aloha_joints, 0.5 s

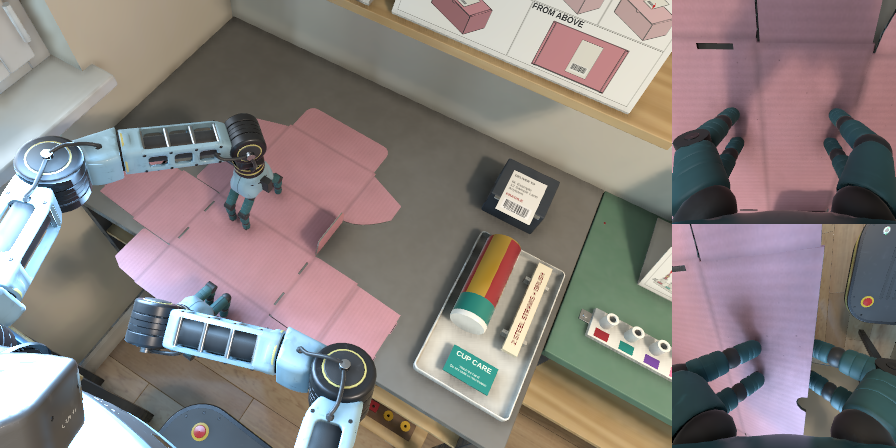R joints 70 -8 -100 101 -132 95 111, 319 124 -11, 38 0 -92, -92 0 -38, 39, tips 19 -28 112, 19 28 112, -19 28 113, -19 -28 112. L joints 87 33 -99 69 -89 79 36, 570 210 16, 0 0 -100, 100 0 0, 93, tips 19 55 131, 19 -54 131, -19 -55 131, -19 55 131. Torso joints 604. Base. Camera 182 -206 940, 42 23 -88, 56 -83 5
[1.516, 0.578, -1.734, 1.208, -1.546, 1.376, 0.626, 0.83, 0.019, 0.055, 0.131, 0.019, -0.054, 0.131, -0.019, -0.055, 0.131, -0.019, 0.055, 0.131, 1.223, -0.144, -1.741, 1.755, -2.297, 1.662, 1.933, 0.35, 0.019, -0.028, 0.112, 0.019, 0.028, 0.112, -0.019, 0.028, 0.113, -0.019, -0.028, 0.112, 0.604, 0.000, 0.000, 0.000]

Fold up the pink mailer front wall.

[1.499, 0.573, -1.739, 1.197, -1.550, 1.357, 0.624, 0.70, 0.019, 0.052, 0.131, 0.019, -0.050, 0.132, -0.019, -0.049, 0.131, -0.019, 0.051, 0.132, 1.255, -0.129, -1.693, 1.753, -2.261, 1.674, 1.893, 0.36, 0.019, -0.029, 0.113, 0.019, 0.028, 0.112, -0.019, 0.028, 0.112, -0.019, -0.028, 0.112, 0.603, 0.000, 0.000, 0.000]
